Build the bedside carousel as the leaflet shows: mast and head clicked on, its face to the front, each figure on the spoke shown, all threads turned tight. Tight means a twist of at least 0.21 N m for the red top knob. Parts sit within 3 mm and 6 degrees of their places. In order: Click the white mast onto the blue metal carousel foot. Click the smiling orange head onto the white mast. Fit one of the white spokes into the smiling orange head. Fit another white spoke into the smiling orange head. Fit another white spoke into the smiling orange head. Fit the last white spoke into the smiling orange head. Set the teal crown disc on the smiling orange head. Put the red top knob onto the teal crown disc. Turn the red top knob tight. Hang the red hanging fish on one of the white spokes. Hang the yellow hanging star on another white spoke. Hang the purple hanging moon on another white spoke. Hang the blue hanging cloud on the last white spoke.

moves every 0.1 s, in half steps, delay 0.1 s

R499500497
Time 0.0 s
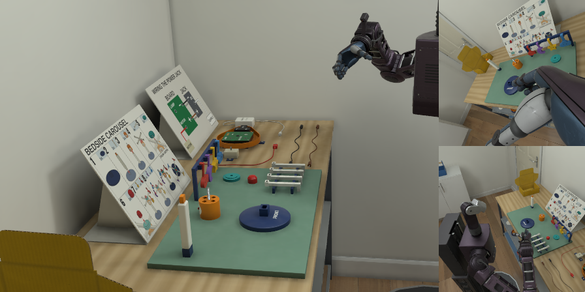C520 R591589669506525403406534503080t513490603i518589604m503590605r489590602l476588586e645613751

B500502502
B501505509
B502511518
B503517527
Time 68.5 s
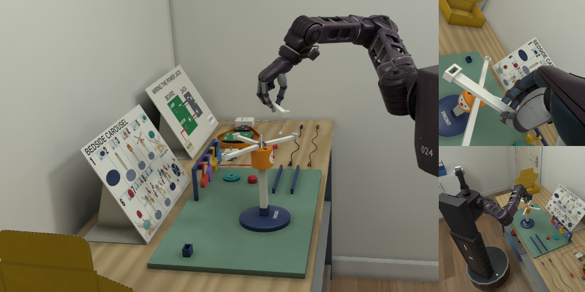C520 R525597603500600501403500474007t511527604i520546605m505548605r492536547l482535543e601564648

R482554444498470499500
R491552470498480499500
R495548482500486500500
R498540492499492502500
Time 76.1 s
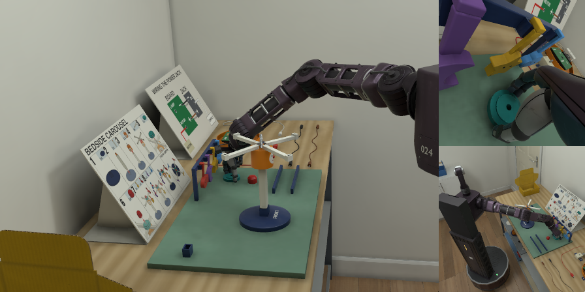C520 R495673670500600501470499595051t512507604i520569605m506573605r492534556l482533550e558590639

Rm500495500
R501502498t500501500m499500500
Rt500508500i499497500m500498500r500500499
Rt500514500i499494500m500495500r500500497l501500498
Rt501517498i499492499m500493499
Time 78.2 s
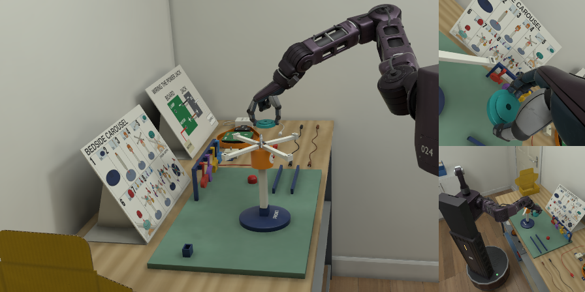C520 R522614627500600500402500519047t512509604i521569606m505569605r492535547l482536543e607556645

R487436383498448499500
R478462386498458499500
R476494407498466499500t502516499i498491499r500501499
R479524435497476501500
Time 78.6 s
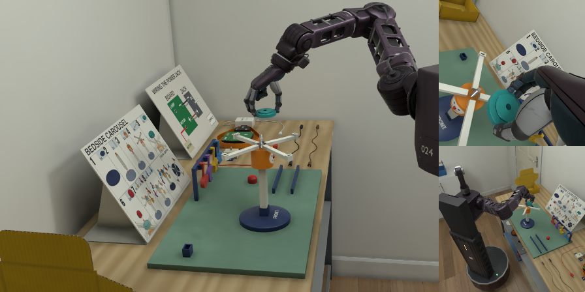C520 R520601604501600500402501482047t512509604i521569606m505569605r492535547l482536543e599555645

R486540464497484501500
R494542484
R499530494
hold
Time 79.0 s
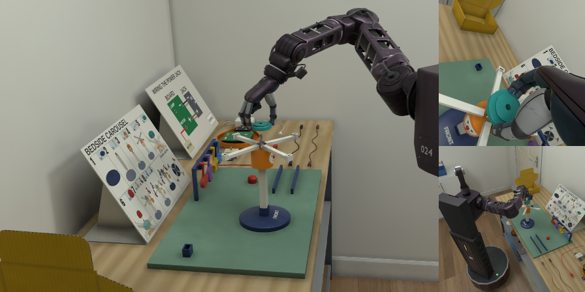C520 R516608596501600499405501470047t513509605i520568606m505569605r492536547l482536543e590558646

R502502497
hold
hold
hold
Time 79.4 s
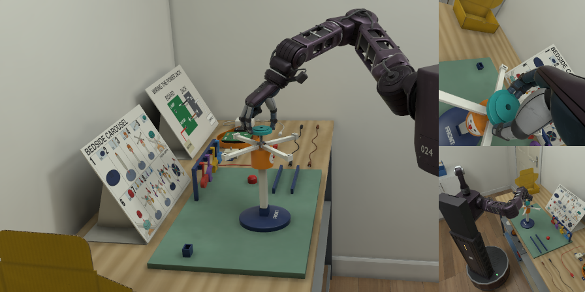C520 R517610595501600499405501470047t513509605i520568606m505569605r492536547l482536543e590558646

R498500499498500499500
R498502499
R498504499498500499500
R498506499499500497500
R499506497
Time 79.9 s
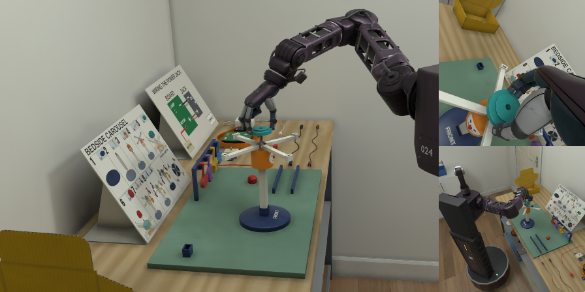C520 R516610596502600498405501470047t513509605i520568606m505569605r492536547l482536543e590558646

R499508497
R499510497
R499512497
R499512497
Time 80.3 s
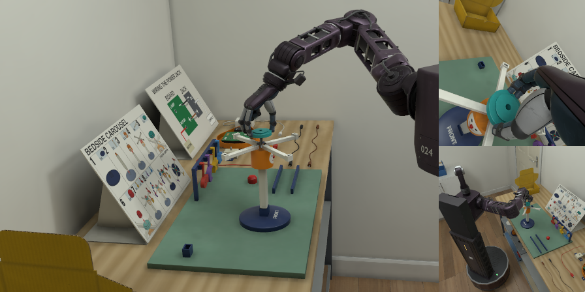C520 R516612596503600498405502470047t513509605i520568606m505569605r492536547l482536543e589559646

R501510498t500516498
R501510498
R499510497
R499510497
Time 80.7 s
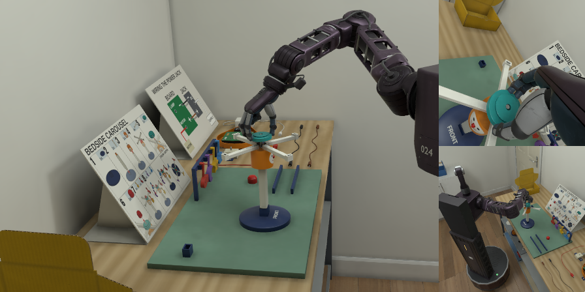C520 R516614596503600498405502470047t513509605i520568606m505569605r492536547l482536543e589559646

R501510498
R501512498
R499510497
R499506497
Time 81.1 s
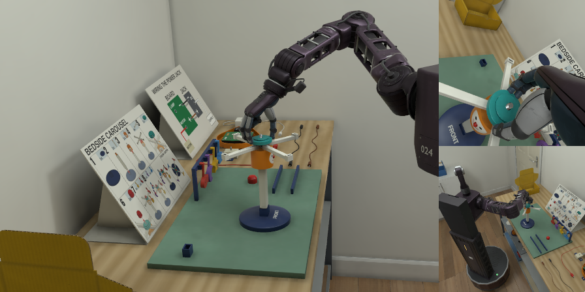C520 R516617596503600498405502470047t513509605i520568606m505569605r492536547l482536543e588559646

hold
hold
Rt500512498i500494499m500494499
R499502497t500504500i500498500m500498500
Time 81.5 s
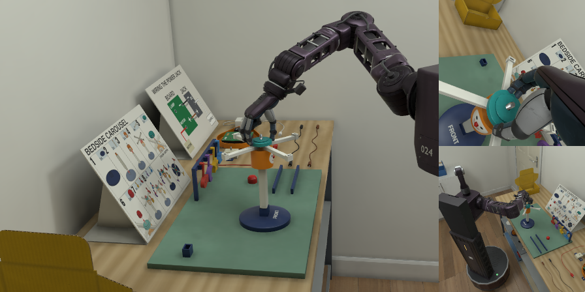C520 R516617596503600498405502470047t512509605i520568606m505569605r492536547l482536543e588559646

Rt500499500i500501500m500501500
Rt500497500i500503500m500503500
Rt500496500i500505500m500505500
Rt500489500i500512500m500511500r500499503l500498502
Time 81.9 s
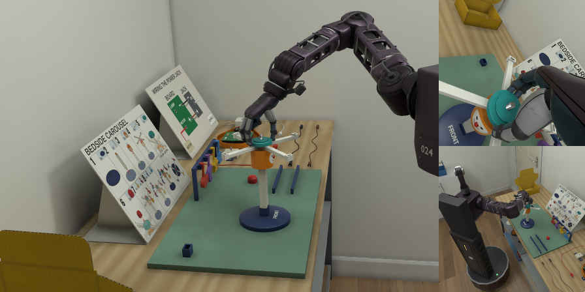C520 R516618596503600498405502470051t512507605i520570605m505571605r492536547l482536543e588560646

Rt500492500i500513499m500509500l500499502
Rm500505500r500499506l500499503
Ri500501500r500499503
Ri500498501l501498503
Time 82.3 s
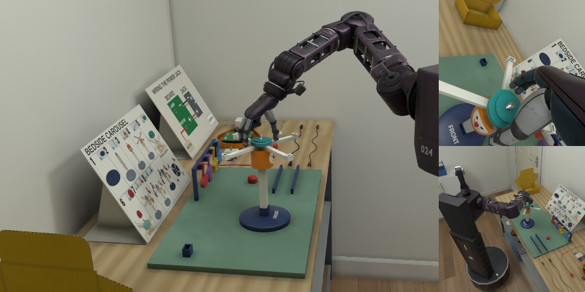C520 R516618596503600498405502470072t512498605i520583605m505581605r492535550l481534545e588560646

R501500496r500500502l501498503
Ri500498500
Rr500500502
Rr500500502l500500501
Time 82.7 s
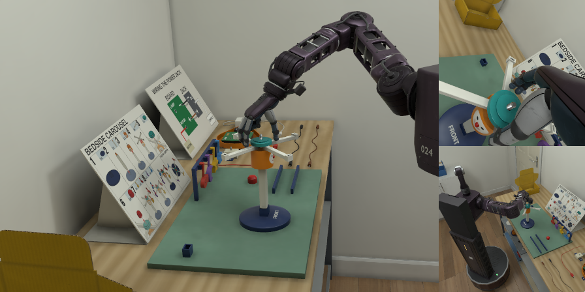C520 R516618595503600498405502470070t512498605i520580605m505581605r492534554l482532549e588560646

hold
R499488497t500502500i500499500m500499500l500501501
R498470499t501508501i500496501m500496500r500500499l500501500
R504452505t500504500i500496500m500495500r500499500l500501500
R513442516t500503500i500498500m500498500
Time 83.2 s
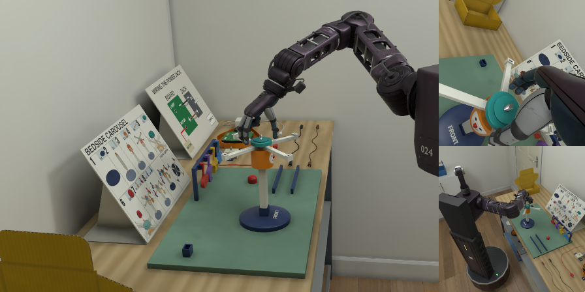C520 R516615596503600498405502470066t513500605i520579606m505579605r492534555l482533550e588559646

R528448538i500498500m500496500r500500501
R542464567t500501500i500499500m500498500
R547492592t500506500i500497500m500496500r500501498l500500499
R542520606502500501500t500503500i500497500m500497500r499500500l500500501
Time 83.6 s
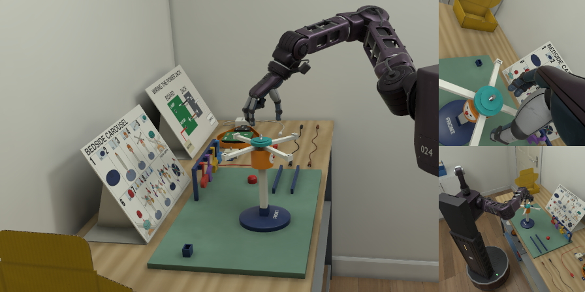C520 R521605604503600498405502470059t513503605i520576606m505575605r492534556l482533550e600556646

R529542611502500501500t500502500i500496500m500495500r500500501
R513558610t500502500i500496500r500500501
R495570605503500499500m500496500
R481578600504500501500t500502500i500496500m500497500
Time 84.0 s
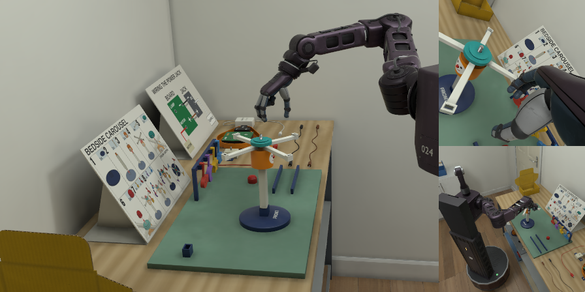C520 R528612626501600497405500470051t513507605i520571606m505570605r492534556l482533550e614564647

R470582591t500503500
R461586582
R453592574504500501500t500503499i500498499m500497499r500500499l501500499
R446596565t500501500i500499500m500500499r500499500
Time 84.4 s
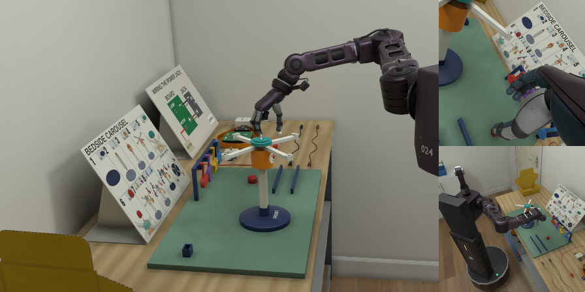C520 R523630647501600498405500470044t513510605i520568606m505567605r492534556l482533551e609575650

R446600555503500502500m500501500r500499500
R453600541i500501500r500500501
R466588525r500501500
R481570511504500501500
